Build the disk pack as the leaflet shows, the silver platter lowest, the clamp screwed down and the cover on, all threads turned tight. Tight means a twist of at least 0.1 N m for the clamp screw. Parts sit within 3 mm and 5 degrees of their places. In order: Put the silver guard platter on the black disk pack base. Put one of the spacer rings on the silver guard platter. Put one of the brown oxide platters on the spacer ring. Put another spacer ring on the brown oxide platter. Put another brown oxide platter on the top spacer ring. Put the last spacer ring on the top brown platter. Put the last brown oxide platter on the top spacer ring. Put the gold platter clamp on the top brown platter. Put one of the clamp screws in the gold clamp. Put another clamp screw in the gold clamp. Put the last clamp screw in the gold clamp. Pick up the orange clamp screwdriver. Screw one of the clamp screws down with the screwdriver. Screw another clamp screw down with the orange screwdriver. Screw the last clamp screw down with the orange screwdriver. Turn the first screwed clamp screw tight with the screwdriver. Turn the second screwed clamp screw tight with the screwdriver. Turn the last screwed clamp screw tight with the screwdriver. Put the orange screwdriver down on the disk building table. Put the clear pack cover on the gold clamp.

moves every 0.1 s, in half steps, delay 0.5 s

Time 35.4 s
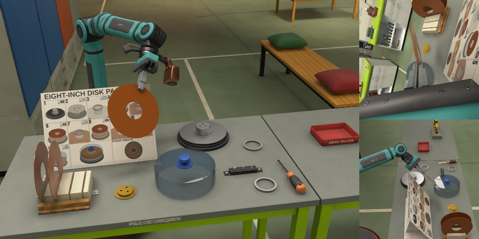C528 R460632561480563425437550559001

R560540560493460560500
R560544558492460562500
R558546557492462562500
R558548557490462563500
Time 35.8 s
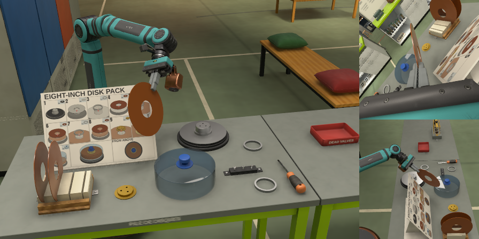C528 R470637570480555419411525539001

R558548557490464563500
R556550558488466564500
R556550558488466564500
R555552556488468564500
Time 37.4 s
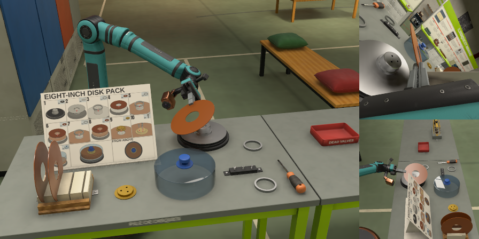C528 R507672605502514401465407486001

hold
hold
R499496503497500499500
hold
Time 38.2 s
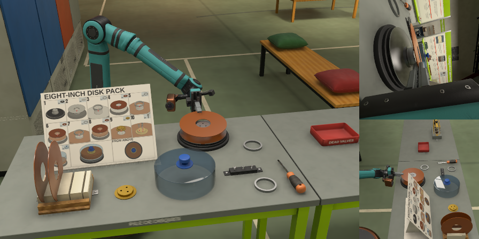C528 R514684612512508401501400492001

R498512501
R499512503
R497508506
R496504509
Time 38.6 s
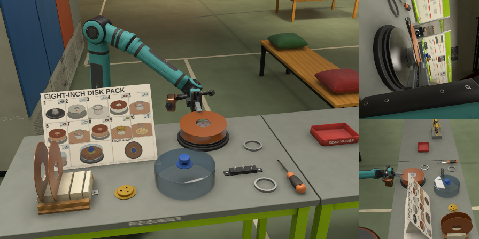C528 R514684612512508401501400492001

R498504508497500499500
R499508505495500499500
R499512503493500499500
R499512503491500500500
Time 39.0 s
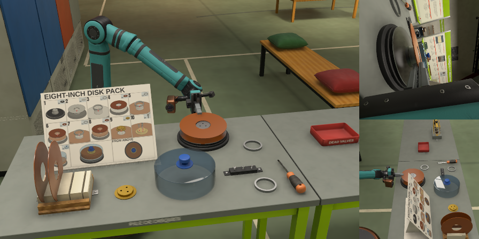C528 R514686612512508401501400492001

R499514503
R499514503
R498516501
R498516501
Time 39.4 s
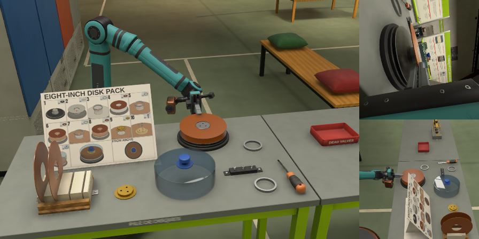C528 R514688613512505401500400495001

hold
hold
hold
hold
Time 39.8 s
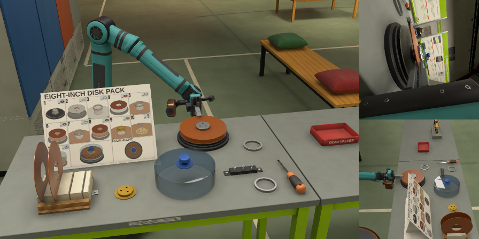C528 R514690613512503401501400497001

hold
R499496503500500500510
R499498503500500500507
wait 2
R499496505
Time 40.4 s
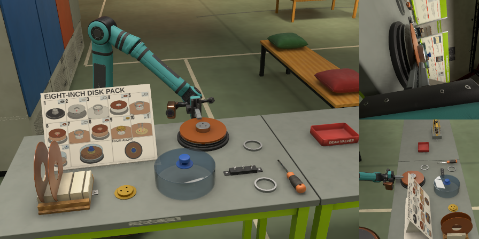C528 R514692612512504401501400496001

R497496515
R495494528499500498500
R492494539
R493488543501504493500
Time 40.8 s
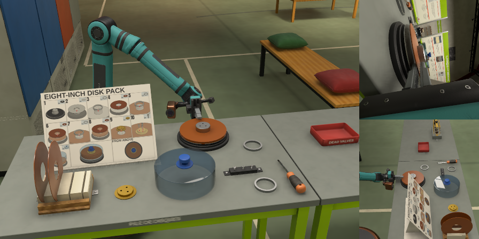C528 R514692612512504401501400496006

R497478532504512479500
R504466516508520466500
R511458499511528450500
R514458492513534442500
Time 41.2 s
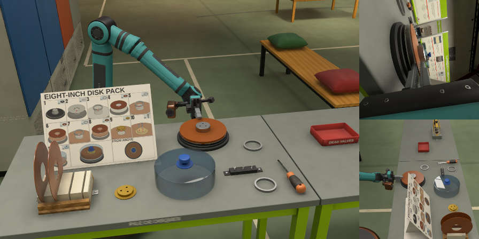C528 R514692615512504401501400496006

R515462487513538437500
R515466487513538437500
R518470483513538437500
R518472483513538437500
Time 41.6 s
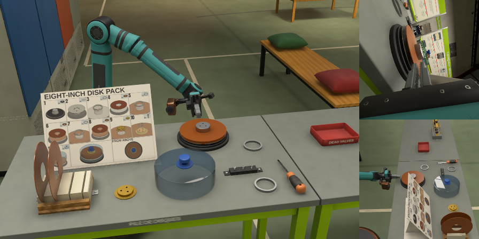C528 R514689619506505400488401494006

R519476480513540437500
R520480479513540437500
R522482478511540438500
R525484479511540438540
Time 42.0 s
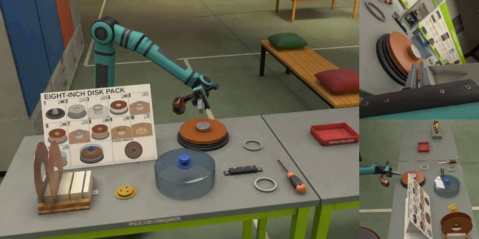C528 R516683617489513402454411494006

R527488478511540438540
R528490477510540437540
R527492475508542438540
R530494476508542438540
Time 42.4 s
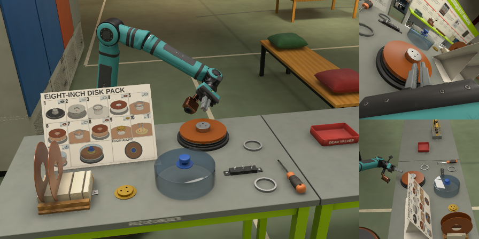C528 R520679613473529408423437503006

R531496473507542440537
R533500472507542440500
R533500472505544440500
R533504472505544440500
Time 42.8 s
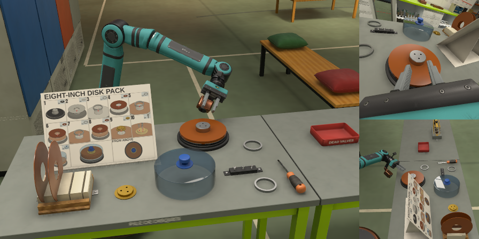C528 R525678609465545418408467521058

R534504471505544440500
R536504470505544440500
R538506469506544441500
R538506469506546441500
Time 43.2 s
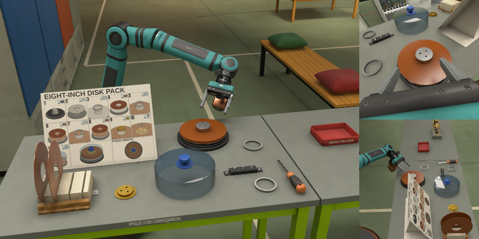C528 R530678605464558427408493540095

R537506468506546441500
R538506467506546441500
R541508467504546442500
R541510467504546442500
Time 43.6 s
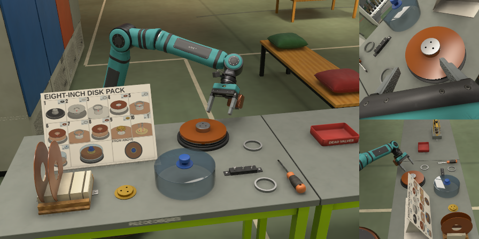C528 R535679600469571437424521562095

R539508468504548442500
R538508467506548441500
R538510467506548441500
R540510466507546443500
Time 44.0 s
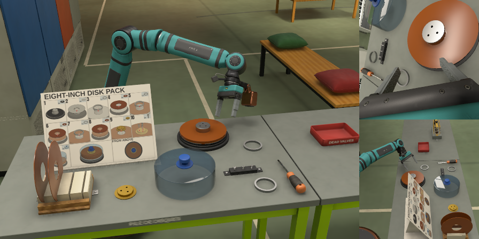C528 R542681594479582447453539579095

R540510466507548443500
R540510466507548443500
R540512466507548443500
R538512467507548443500
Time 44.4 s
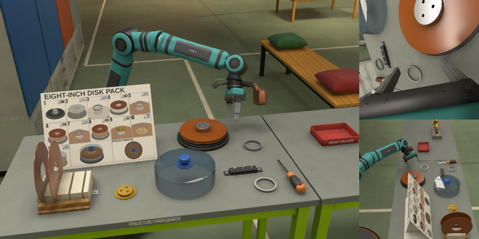C528 R549683589493588453491546588095

R538514467509548444500
R537514468509548444500
R535518469510546446500
R533520472508542449500
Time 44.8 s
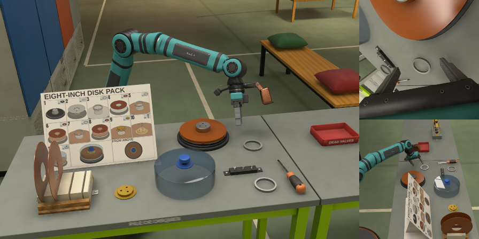C528 R556685582511589456534538586095

R525518479507534459500
R518514483505526469500
hold
hold
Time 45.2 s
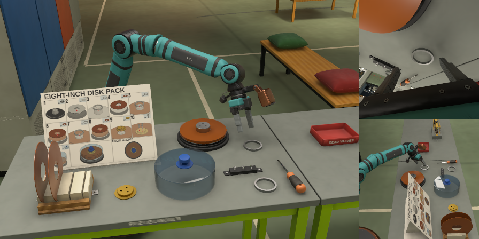C528 R562688576525587456562521576095

hold
R499496503499500498500
hold
hold
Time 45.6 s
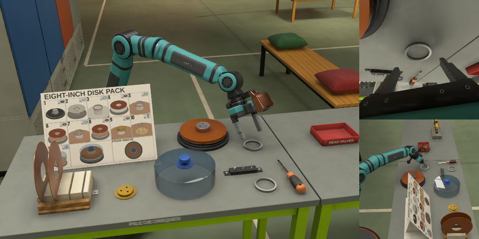C528 R566691573535582454578502562095

hold
R501508497
R503520494
R507534492
R507542492
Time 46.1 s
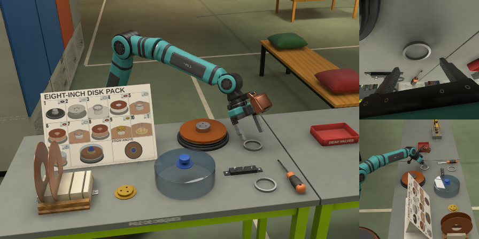C528 R566692572536581454579500561095

R506542494
R501536497
R500522500
hold
hold
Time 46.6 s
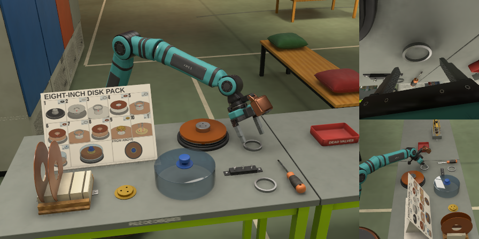C528 R567695571536581454579500561095

hold
R499496503500500500460
R498496501500500500460
R498496501500500500460
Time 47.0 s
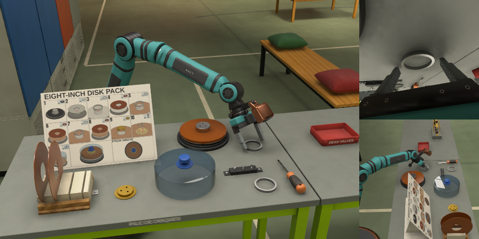C528 R568701570536581454579500561095

R498496501500500500490
R499496503500500500490
R499496503500500500490
hold
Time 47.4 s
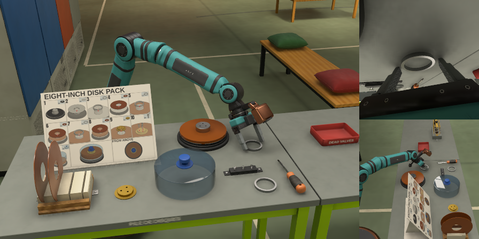C528 R568702570536581454579500561075

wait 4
R498482504
R495468503
R478446510500498500500
R454434520500496500500
R419426535501490502500
R391428546501488502500
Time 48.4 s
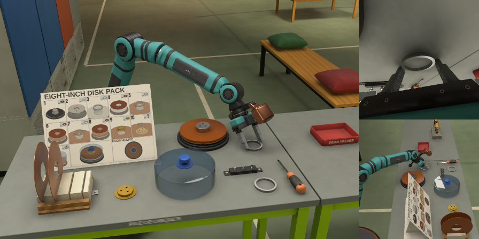C528 R568701570536581454579500561074

R372434555502484503500
R363444558502484503500
R358454558501484502500
R359464560500484500500
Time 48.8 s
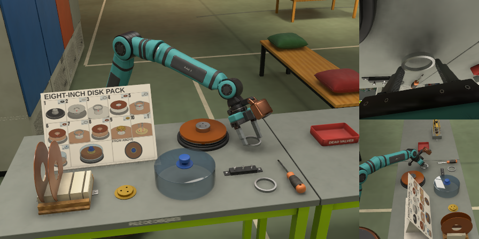C528 R564694572537581454578500562074

R368480555499486498500
R385496549499488498500
R415508537499490498500
R440514525
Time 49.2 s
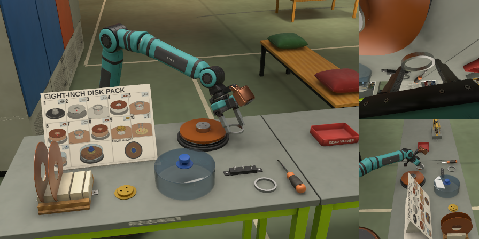C528 R541683581540582459572501570074

R467512514
hold
hold
hold
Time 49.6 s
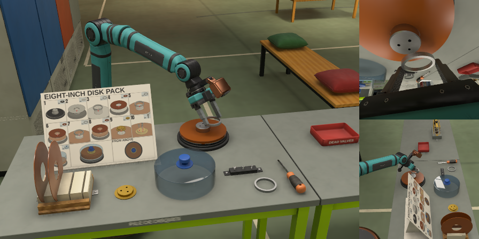C528 R523681589543581461567500574074

hold
hold
hold
R498494504
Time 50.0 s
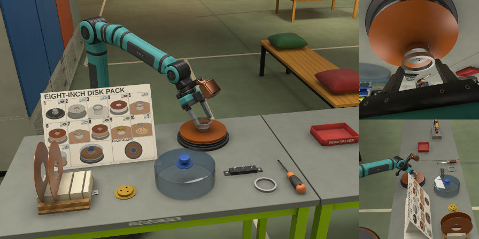C528 R518683591544581462565500576074

hold
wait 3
R498506501
R499512503
R499518503
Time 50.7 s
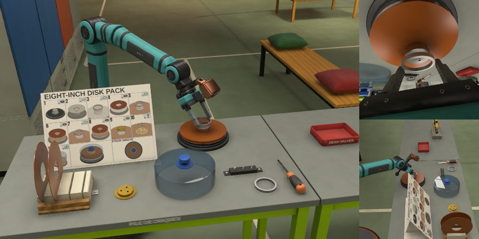C528 R518683591544581462565500576074

R501516502
R498518501
R498522501
R497526502
R499526503
R499518503
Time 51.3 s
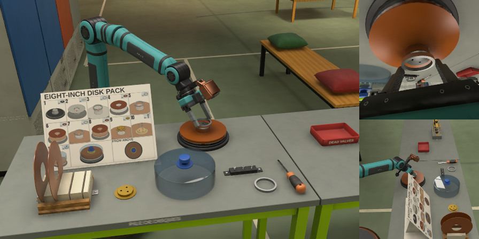C528 R518685591544581462565500576074

hold
hold
hold
R498496501500500500512
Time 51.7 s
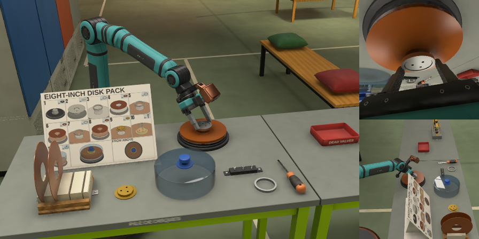C528 R518690591545581462565500576074

hold
R497498502
hold
R498496504
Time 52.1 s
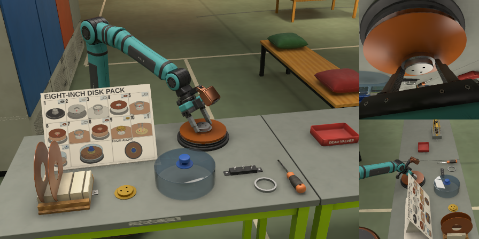C528 R518691591544581462565500576074

R499482503
R497466502
R485442495503502501500
R469420486505504504500
R445400472509510508500
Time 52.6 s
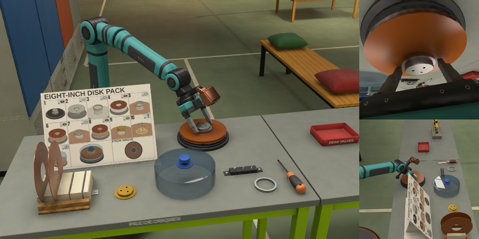C528 R518691591544581462565500576086

R423388461511514512500
R404386453515516514500
R394390448515518514500
R388396442518520515500
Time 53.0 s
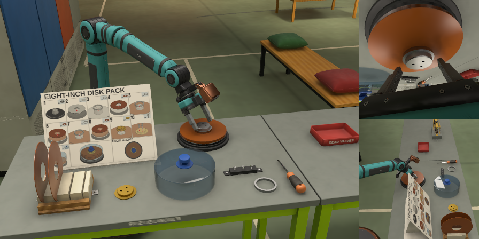C528 R516684590543582462566500575086

R385402436515522514460
R381412429515524514460
R377420425512524514460
R372430421510524510467
